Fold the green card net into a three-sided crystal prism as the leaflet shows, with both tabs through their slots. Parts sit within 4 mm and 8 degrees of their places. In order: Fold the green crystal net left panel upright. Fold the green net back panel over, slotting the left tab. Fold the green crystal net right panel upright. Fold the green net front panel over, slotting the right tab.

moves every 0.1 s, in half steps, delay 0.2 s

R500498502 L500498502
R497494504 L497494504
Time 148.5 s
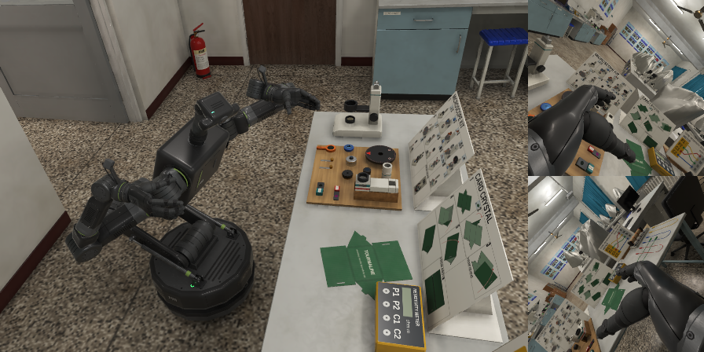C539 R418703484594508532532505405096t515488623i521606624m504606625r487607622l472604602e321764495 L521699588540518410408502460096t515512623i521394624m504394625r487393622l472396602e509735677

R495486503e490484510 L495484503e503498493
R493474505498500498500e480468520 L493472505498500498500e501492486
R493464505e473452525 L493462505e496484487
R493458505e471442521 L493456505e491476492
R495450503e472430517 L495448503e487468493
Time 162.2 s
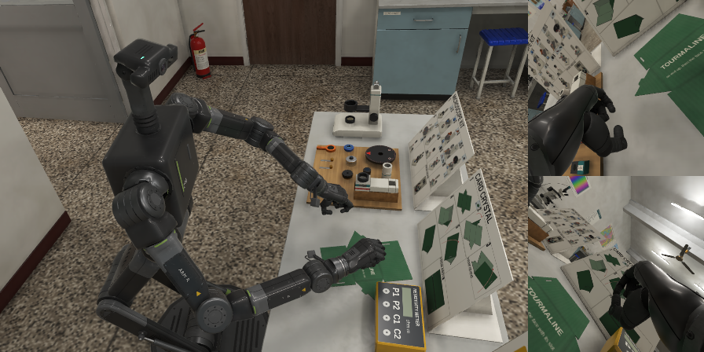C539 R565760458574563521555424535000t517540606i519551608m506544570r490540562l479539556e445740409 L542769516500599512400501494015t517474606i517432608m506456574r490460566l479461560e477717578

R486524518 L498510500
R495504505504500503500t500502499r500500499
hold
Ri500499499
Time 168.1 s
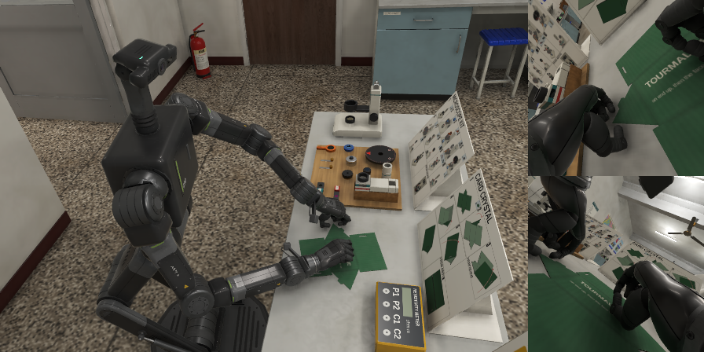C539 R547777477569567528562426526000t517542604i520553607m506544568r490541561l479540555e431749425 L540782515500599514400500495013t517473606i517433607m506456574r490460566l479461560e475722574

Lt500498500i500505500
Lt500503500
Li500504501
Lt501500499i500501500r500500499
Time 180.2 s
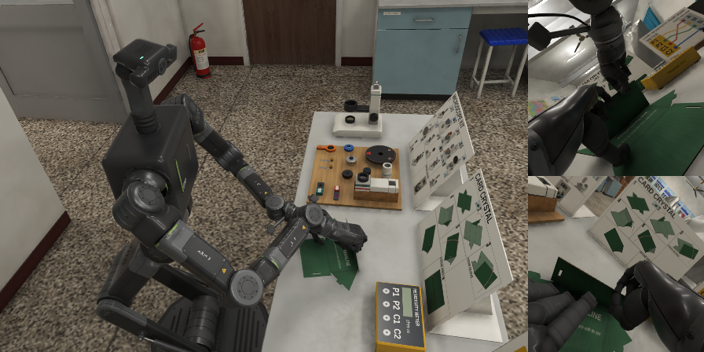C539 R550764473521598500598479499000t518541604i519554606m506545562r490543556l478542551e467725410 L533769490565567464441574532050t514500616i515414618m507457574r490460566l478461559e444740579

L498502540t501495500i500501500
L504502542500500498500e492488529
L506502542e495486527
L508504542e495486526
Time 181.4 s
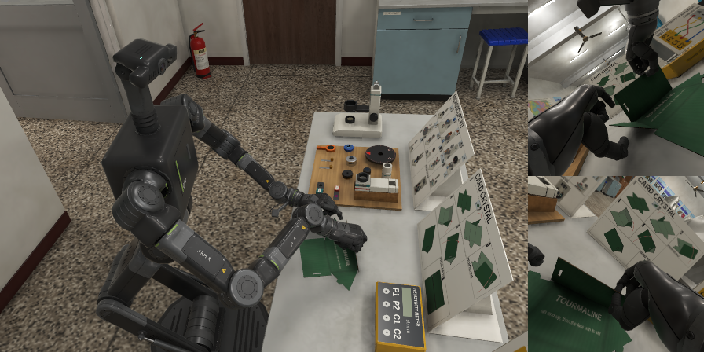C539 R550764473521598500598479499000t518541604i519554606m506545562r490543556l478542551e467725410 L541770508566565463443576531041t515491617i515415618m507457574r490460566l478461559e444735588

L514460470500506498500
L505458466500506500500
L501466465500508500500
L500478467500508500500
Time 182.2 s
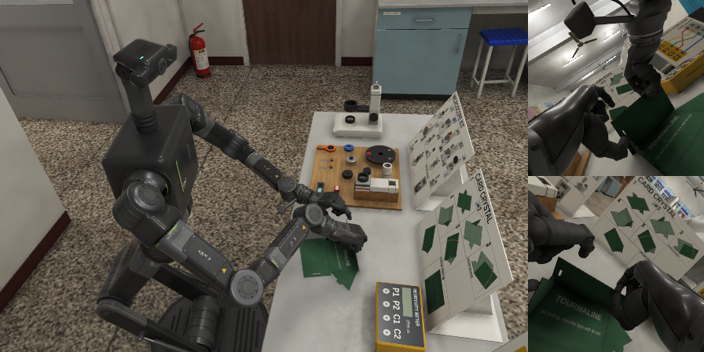C539 R550764473521598500598479499000t518541604i519554606m506545562r490543556l478542551e467725410 L545760497563565458446576536041t515491617i515415618m507457574r490460566l478461559e452733585

hold
hold
L500500502
hold
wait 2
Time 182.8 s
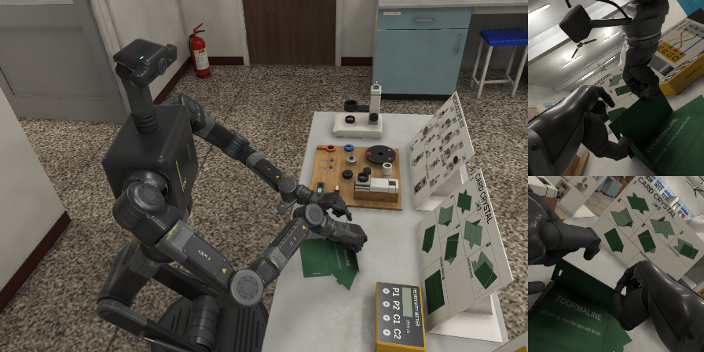C539 R550764473521598500598479499000t518541604i519554606m506545562r490543556l478542551e467725410 L545760497563565458446576536041t515491617i515415618m507457574r490460566l478461559e452733585

R490510498500500488500
R480512498501500476500
R474512497502500468500
R474512497500500469500t501505498
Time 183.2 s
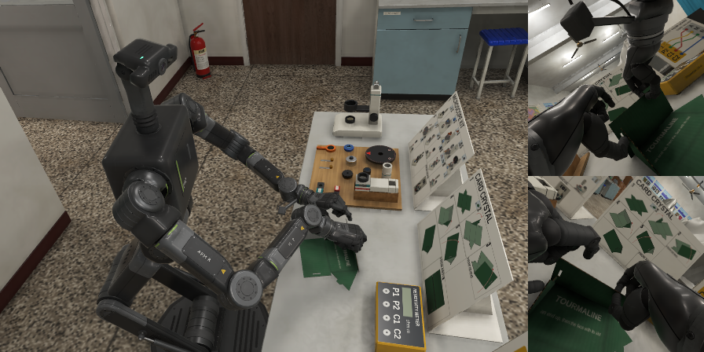C539 R549765473529596500596471498000t518541604i519554606m506545562r490543556l478542551e464727409 L545760497563565458446576536041t515491617i515415618m507457574r490460566l478461559e452733585

R478514498500500469500
R480512498501500472500
R484512499501500476500e469520494
R486510499500500480500e476514497
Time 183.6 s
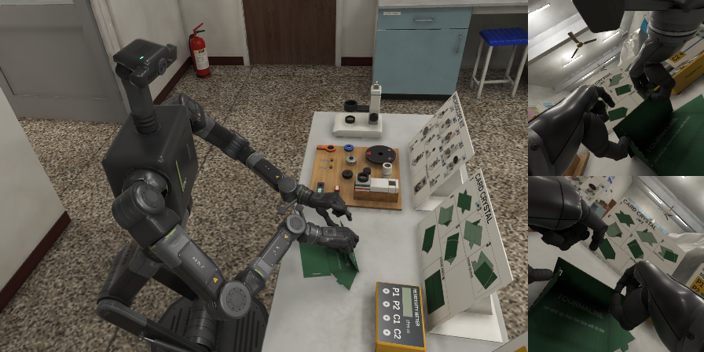C539 R546766472547588501588453498000t518541604i519554606m506545562r490543556l478542551e456732407 L545760497563565458446576536041t515491617i515415618m507457574r490460566l478461559e452733585

R492508498501500486500t501506498i502492495e486508499
R494506499
hold
R498504502
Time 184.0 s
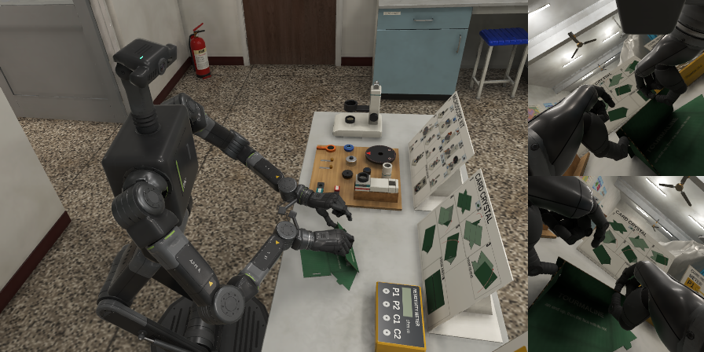C539 R544766472556583501583444498000t519541604i522554606m506545562r490543556l478542551e453734406 L545760497563565458446576536041t515491617i515415618m507457574r490460566l478461559e452733585

hold
R500498500500500500500 Lt500501501
hold
hold
hold
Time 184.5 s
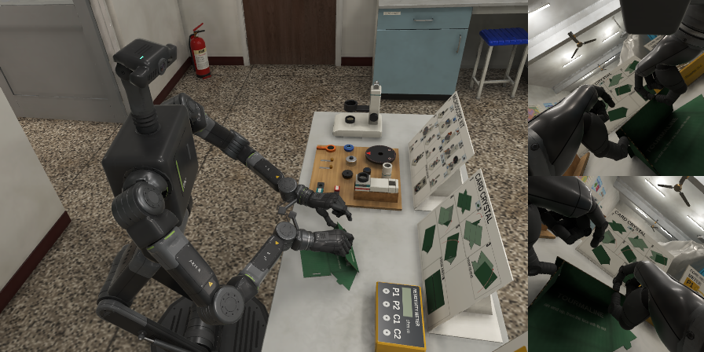C539 R544766472556583501583444497000t519541605i523553606m506545562r490543556l478542551e453734406 L545760497563565458446576536041t515492617i515415618m507457574r490460566l478461559e452733585

Rt500504499i498495497 L491492504t500496494i500504493
R498498500t500501500i499499500 L484486509502502502500t500495492i500505492
R494496497t500499500i500501500 L482482511t500495493i500504493
R489492492t500498500i501502500 L484480509502502502500t501495494i501504495
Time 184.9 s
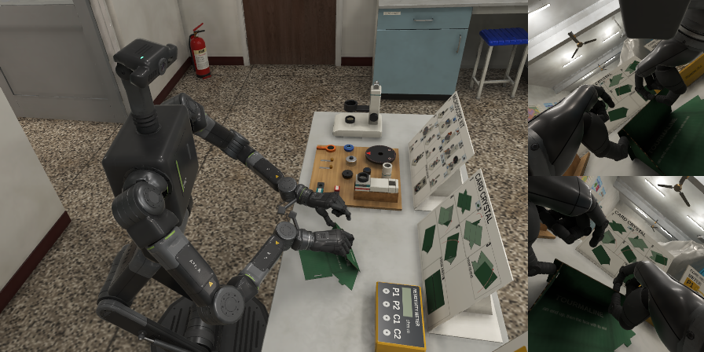C539 R544766472556583501583444498000t519541605i522553606m506545562r490543556l478542551e453734406 L544759498563566458445576536036t515489613i515419612m507457574r490460566l478461559e452732587

R489488484t500497500i501502500 L487482504502504502500t501495496i501505497
R489484471t500497500i501503500 L492482498504508503500
R490484455t500492501i500508501m500499505r500498503l500499501 L498486489504512503500t501495499i501505500
R493484444500500502500t499491500i498511501m500498507r500498507l501498505 L505486485502512502500t501495500i501505500
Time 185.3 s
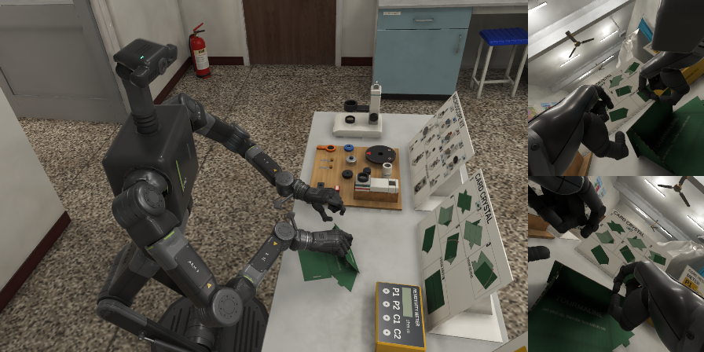C539 R543765469556583501583444498000t519538605i523556607m506545562r490543556l478542551e451734403 L541756499560567457445574539027t516483607i516424607m507457574r490460566l478461559e454728591

R493488440498498510500t499491501i497509501m500498508r500500505l500499504e492472446 L506490481502512502500i500505500
R494494446499494516500i496505500m500500506r500500502l500499503e501464445 L506490479500512500500t500497500i500505500
R495500450498492522500t499497501m500501504r500500502l501498503 L506490479500510500500i500505500
R496508456497490526500i498500500m500501503l501498503 L506492479502510502500i501505500
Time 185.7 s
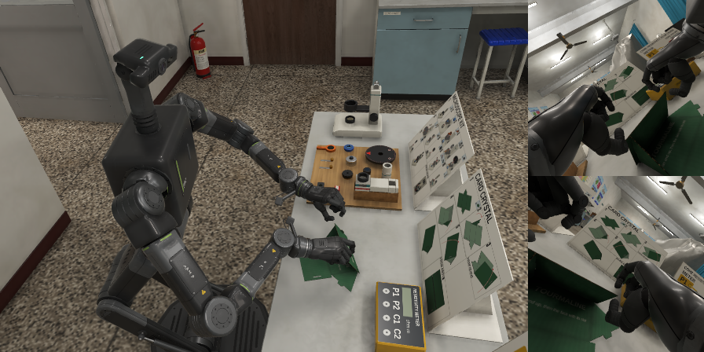C539 R541763458551586501586449499012t518528606i520567608m506543571r490542562l478540555e450729393 L542754495556568453448573544019t517478607i517431608m507457574r490460566l478461559e458725591

R497510461497490528500 L508492479502510502500t501497500i501505500
R499514465496490530500i499500500r500500502l500500501 L508494481502510502500t501496500i501505500
R501518474498492530500l500501501 L505496483500510500500t500496500i500505500
R504520480498494530500 L507496485500508500500t500496500i500505500
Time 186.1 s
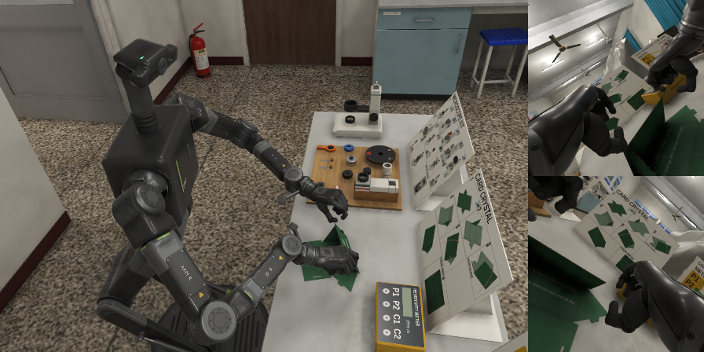C539 R540765451535594502593465506014t517527606i518567608m506544574r490541564l479538558e452722386 L544753491552569450450572548013t517475607i518437608m507457574r490460566l478461559e462723589

R506526489497498528500r500499501l500501501 L509502487t500496500i500505500
R509532494493504527500 L508504489500502500500t500496500i500505500
R509542498493508527500l500500501 L508510491t500496500i500505500
R508546500493508527500e534496533 L505512493t500496500i500505500
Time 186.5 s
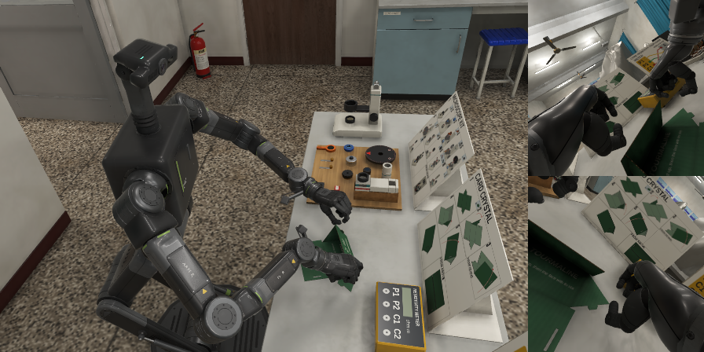C539 R541771448516599500598484508014t517527606i518568608m506544574r490540566l479539559e457718386 L546753488550569448452572550005t517469607i518443608m507457574r490460566l478461559e464724587

R506542499494506521500 L505512495t500496500i500505500
R504530499495506515500 L503510494t500496500i500503500
R500516498 L502506498t500496500
R500504500 Lt500496499
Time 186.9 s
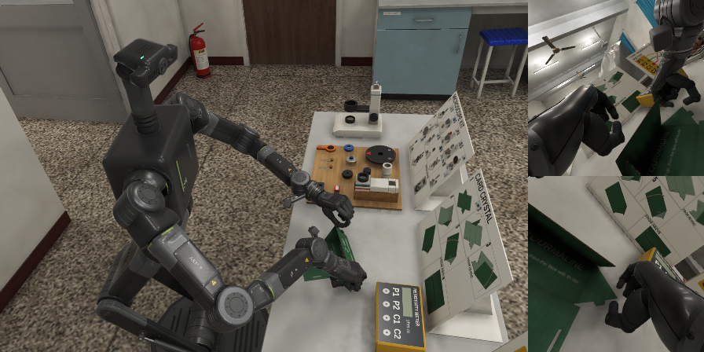C539 R542780447501600495600499504014t517527606i518568608m506544574r490540566l479539560e462718392 L547756487550569448452572550000t517465607i519448608m507457574r490460566l478461559e463727583

R498500500500500500500 Lt500495499
Lt500495500
Lt500495500
Lt501498498i501503498m500500499r500500499l500500499
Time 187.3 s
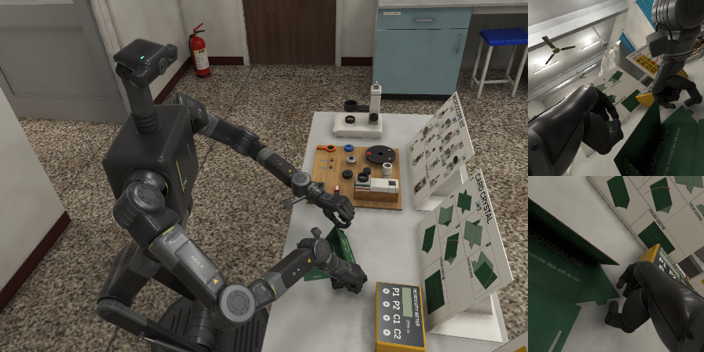C539 R542781447500600495600500503014t517527606i518568608m506544574r490540566l479539560e463718393 L547756487550569448452572550000t517460607i519448609m507457574r490460566l478461559e462728583

Lm500500497r500500497l501500498
Li501504498l501500497
L498496500m500500497r500500497
Lm500500497r500499498l500499498
Lt500497499r500499498
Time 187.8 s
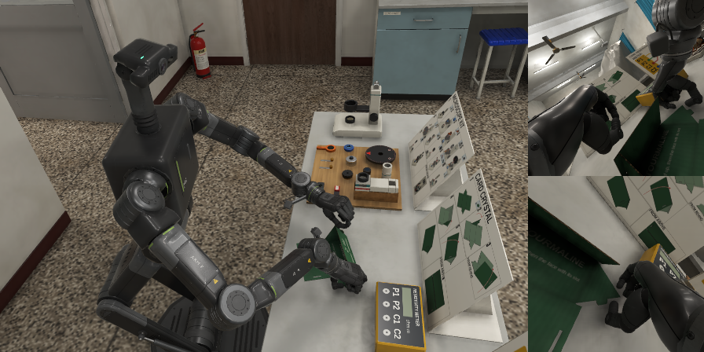C539 R542781447500600495600500503014t517527606i518568608m506544574r490540566l479539560e463718393 L547756487550569448452572550000t518460606i520449608m507457571r490460563l479461557e462728583

hold
hold
R503494494500492500500 L493498497500494500500t501498499i500502499
R508492491500486500500 L487498493500488500500
R508492491500488498500 L487498493500488500500e513486509
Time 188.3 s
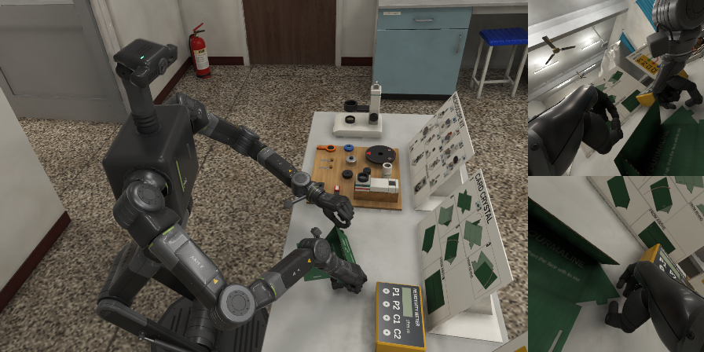C539 R542781447500600495600501505014t517527606i518568608m506544574r490540566l479539560e463718393 L547756487551569449451572549000t517460606i520449608m507457569r490459561l479460555e463727583

R503496496 Lt500498499e509488506
Li500501499
hold
L498500502
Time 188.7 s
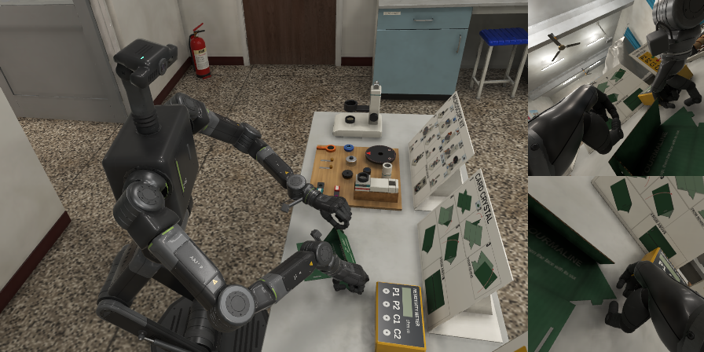C539 R544780446501600495599500510014t517527606i518568608m506544574r490540566l479539560e463716391 L546756486553569451449572547000t517460606i519449608m507457568r490459561l479460555e464725584

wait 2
R498502502 L498504500
R498508502 L498510500502500500500
R498512502 L496516499
R498510502 L498514500
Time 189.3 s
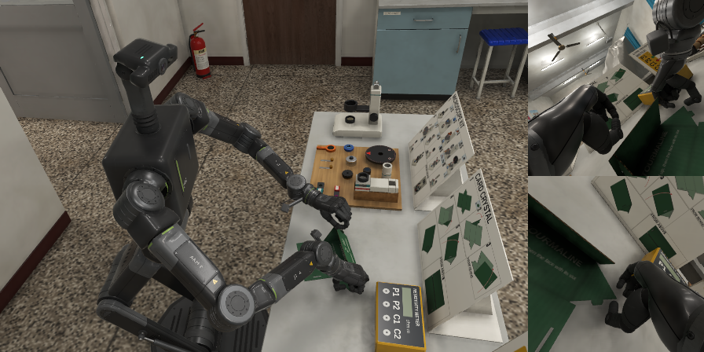C539 R544780446501600495599500510014t517527606i518568608m506544574r490540566l479539560e462717392 L546757486553570452448572547000t517460606i519449608m507457568r490459561l479460555e464726584

R498506500 L498512500
Lt501500499
hold
R500500500t501503500i500497500
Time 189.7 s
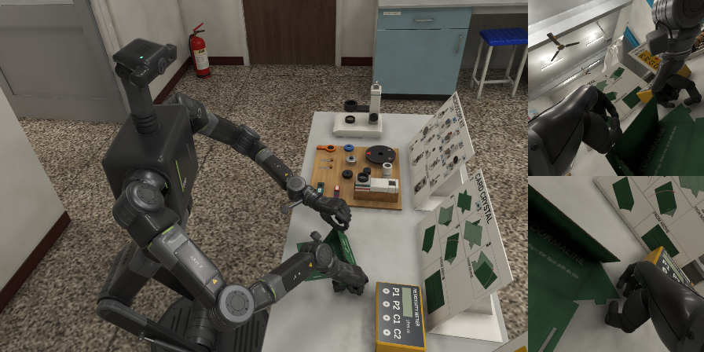C539 R543782446501600495599500510014t517527606i518567608m506544574r490540566l479539560e462718392 L545759486553570452448571547000t517458605i519448608m507457568r490459561l479460555e463727583

Rt500505500i500495500 Li501502499
Lt501502500
Rt500503500i500495500 Lt500502500
Ri500495501 Li500502499
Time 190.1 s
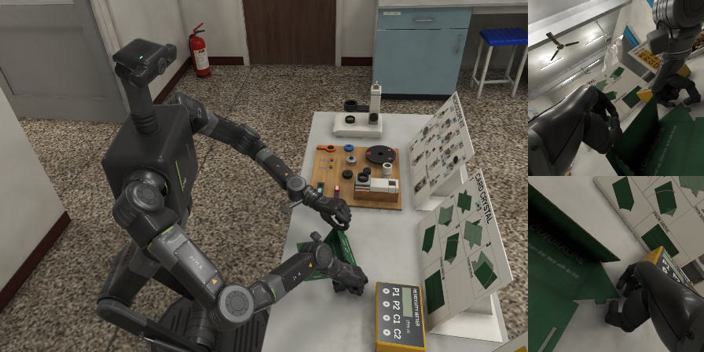C539 R543782446501600495599500510009t517530607i518564607m506544574r490540566l479539560e462718392 L546759486553570452448571547000t517458605i519447608m507457568r490459561l479460555e464726583

R500500500t500501500
Rt500502500i500501500 Li500501499
Rt500500499i500499499
Rt501501498i501496498m500500499l500500499
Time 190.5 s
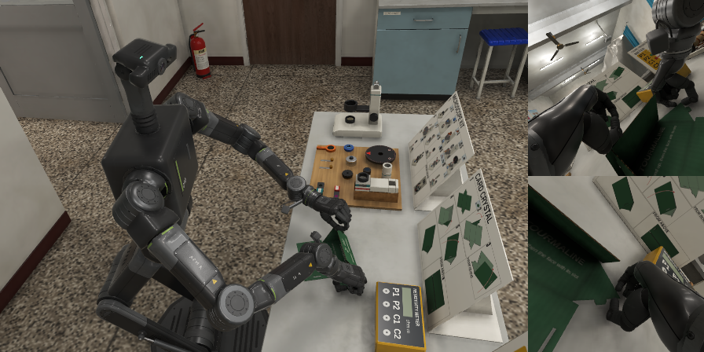C539 R543782446501600495599500510005t517533607i518561608m506544574r490540566l479539560e462717392 L546759486553570452448571548000t517458604i519447607m507457568r490459561l479460555e464726583

Rt501502498i501494498m500500497r500500497l501500497
hold
Rm500500497r500500497l501500497
Rm500500497r500500497l500500498 Lt500503501
Rm500500497l500500498
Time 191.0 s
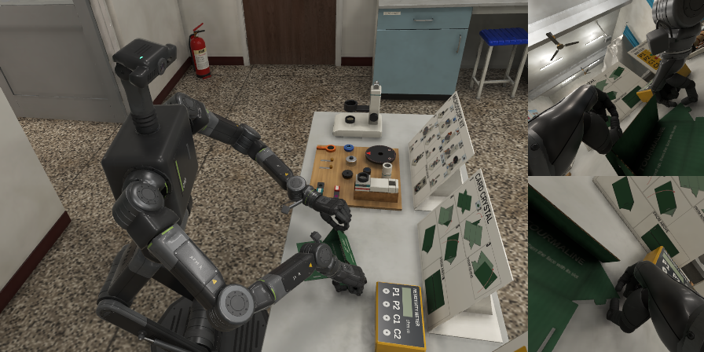C539 R543782446501600495599500510005t517532606i518561608m506544571r491540563l479539557e462718392 L546759486553570452448571548000t517458604i519447607m507457568r490459561l479460555e464726583

Rm500500497r500500497l500500498
hold
R500488502m500500497r499501498l500501498
R499468506
R499450516t500502499i501496499m500501498l500501499
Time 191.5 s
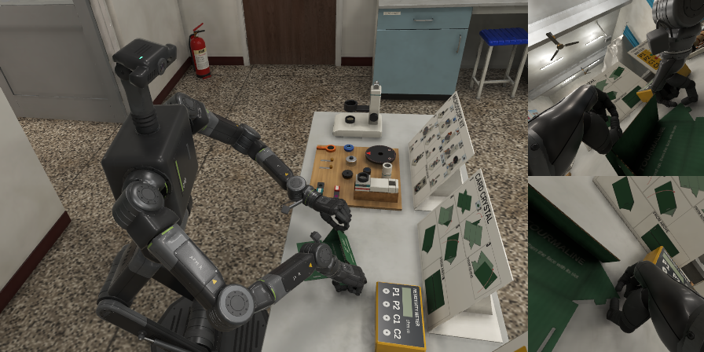C539 R543782446501600495599500510005t517532606i518561608m506544567r491540559l479539554e462717392 L546759486553570452448571548000t517458604i519447607m507457568r490459561l479460555e464726583

R499444528m500501500r500502500l500501500
R499448538
R497458546i501496498e523488517
R497472538t501504499i501495498r500500499
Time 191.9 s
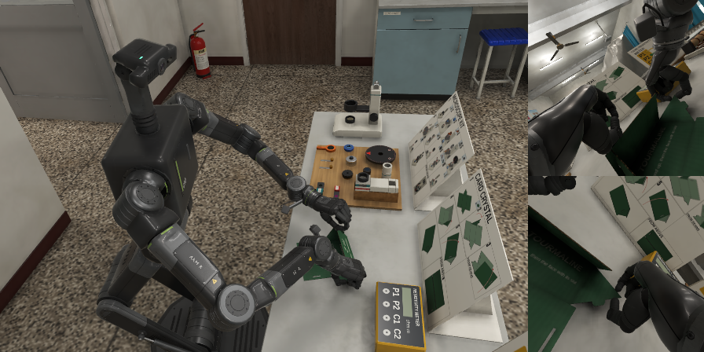C539 R543773449501600495600500510005t517532606i518560608m506545565r490542558l478541553e464715392 L546759486553570453448571548000t517458604i519447607m507457568r490459561l479460555e464726583

R499486524m500500499l500500499
hold
hold
Li500501500
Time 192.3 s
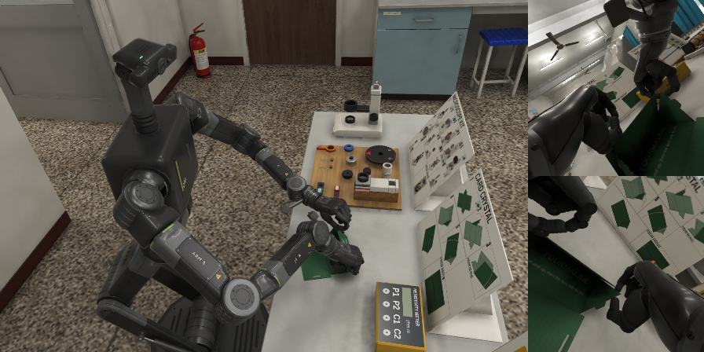C539 R542769455501600495599500510004t518533606i519559608m506545565r490542558l478541552e467714394 L546759486553570452448571547000t517458604i519447607m507457568r490459561l479460555e464726583

R500500498t500503499i500497499
R502502490t500501500i500499500
R501504482t500499500i500501500
R500502482501496496500t500498500i500502500
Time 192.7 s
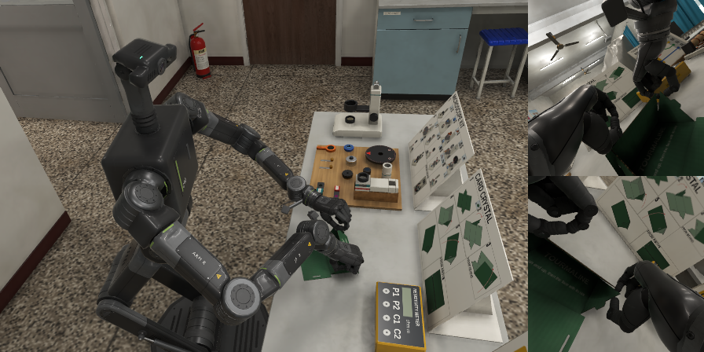C539 R542769454501600495599500510004t518533607i518559608m506545565r490542558l478541552e466714394 L546759486553570452448571547000t517458604i519447607m507457568r490459561l479460555e464726583

R497500485502492488500t500497500i500502500
R492496488507486477500t500497500i500503500
R490494488510480469500t500495500i500506499m500500502r500500501l500500501
R487492491513476464500t499490500i499511499m500499505r500498503
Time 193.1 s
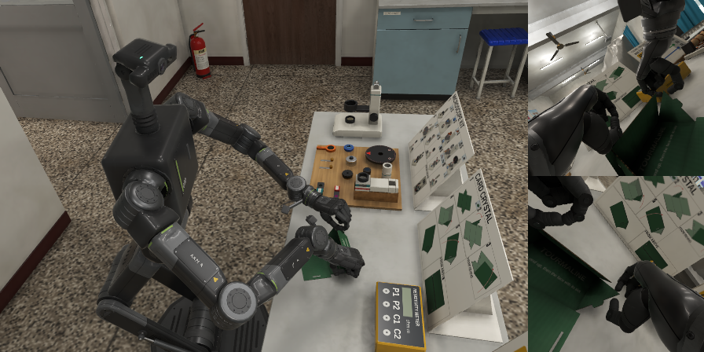C539 R542769451508600497599492515008t518530606i518562608m506545565r490542558l478541552e462715389 L546759486553570452448571548000t517458604i519447607m507457568r490459561l479460555e464726583

R485492493513476464500t498486503i498515500m500500506r500497504l501498505
R485492495516476462500t497486508i497516508m500500506r500499505
R491494496516476462500t497489509i498511509m500500504r500500504l500500503
R493502497516476460500m500499503r500501503l500500503
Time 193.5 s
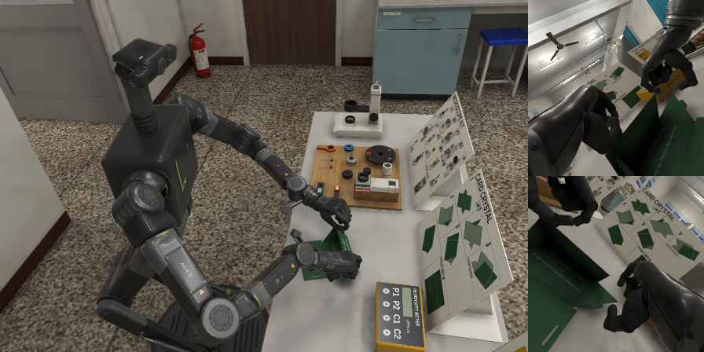C539 R541767450531595509590467528030t516516610i516578610m506544571r490539562l479539556e451717381 L546759486553570452448571548000t517458604i519447607m507457568r490459561l479460555e464726583

R496508499516478460500i500503503r500500502l500500502
R498518502518480461500t501498501r500500502
R501522504517482463500
R507520503514488472500l501500501
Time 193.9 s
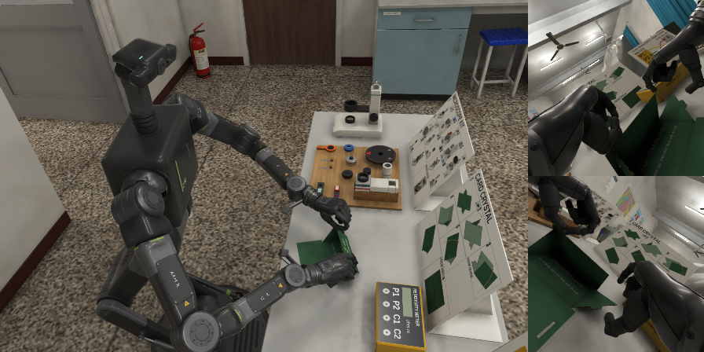C539 R540768451552581526573442536040t514509616i515585617m506543574r490540565l478539559e438726382 L546759486553570452448571548000t517458604i519447607m507457568r490459561l479460555e464727583

R513512505510494482500
R526504505
R532498504
R531486508500500498500
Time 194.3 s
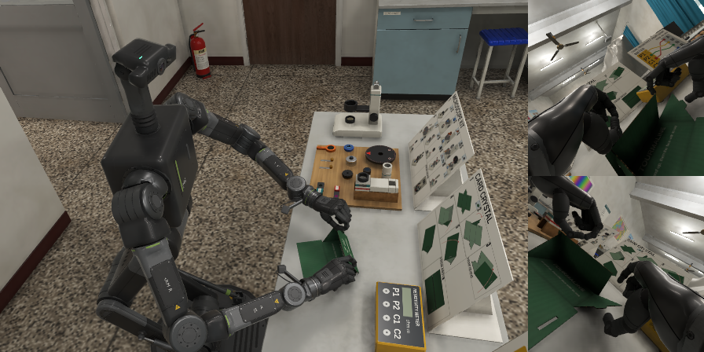C539 R543770452561571535562430535041t515508617i515585618m506543574r490540566l479539560e432737392 L546759486553570452448571548000t517458604i519447607m507457568r490459561l479460555e464727583

R524476515
R513466519500500500500
R506460522
R501462525
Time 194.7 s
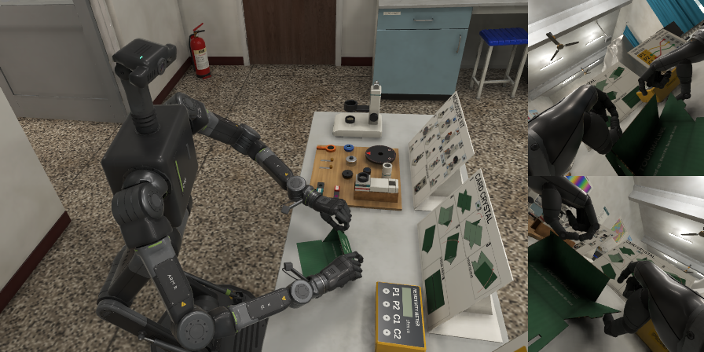C539 R548766455562571535561429535041t515508617i515585618m506543574r490540566l479539560e437735392 L546759486553570452448571548000t517458604i519447607m507457568r490459561l479460555e464727583

R501470529
R500482520
R500492510
hold
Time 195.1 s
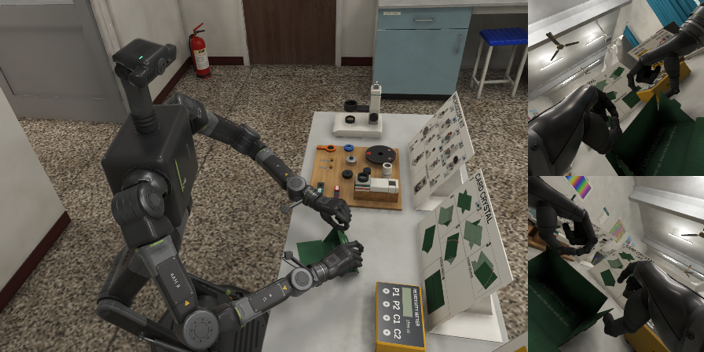C539 R548761459562571535561429535041t515508617i515585618m506543574r490540566l479539560e440733391 L546759486553570452448571548000t517458604i519447607m507457568r490459561l479460555e464727583

hold
Rt500501500
hold
hold
R502502500
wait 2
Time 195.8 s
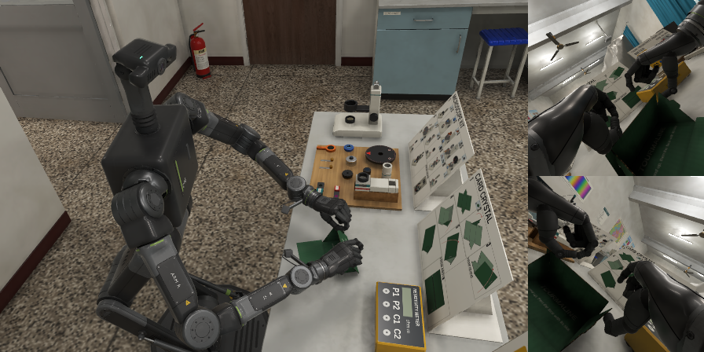C539 R548761459561571535561429535040t515509617i515585618m506543574r490540566l479539560e440733391 L546759486553570452448571548000t517458604i519447607m507457568r490459561l479460555e464727583

hold
R497496507
R495492513
R495492517t501499500
R499492518
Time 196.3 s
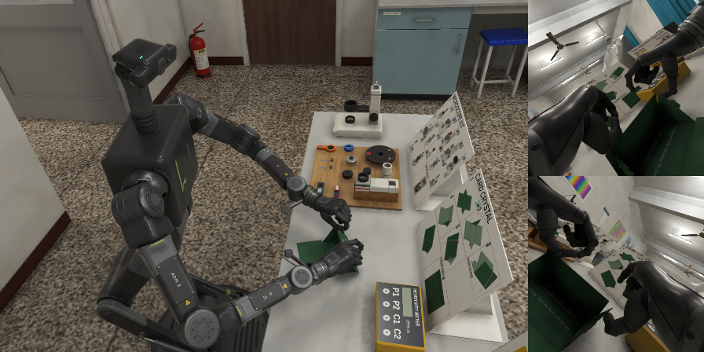C539 R547760460562571535561429535040t515509617i515585618m506543574r490540566l479539560e440733391 L546759486553570452448571548000t517458604i519447607m507457568r490459561l479460555e464727583

R498494520502498500500
R499496518 Li500502499
R500498512
R501498506500500500500
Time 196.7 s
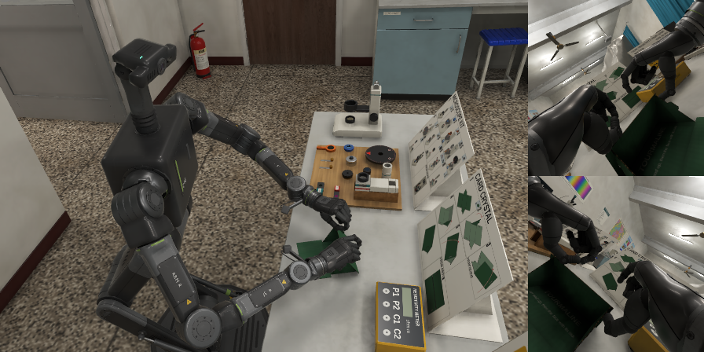C539 R547759464561571535561429535041t515508617i515585618m506543574r490540566l479539560e441733392 L546759486553570452448571548000t517458604i519447607m507457568r490459561l479460555e464727583

R500498498
R502498492t502501500
hold
R501500494t500501500
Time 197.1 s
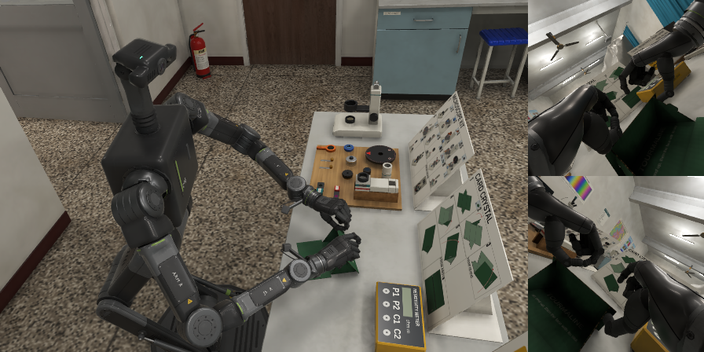C539 R547759464561571536561429536041t515508617i515585618m506543574r490540566l479539560e441733392 L546759486553570452448571548000t517458604i519447607m507457568r490459561l479460555e464727583

Rt499500500
hold
hold
R502500502
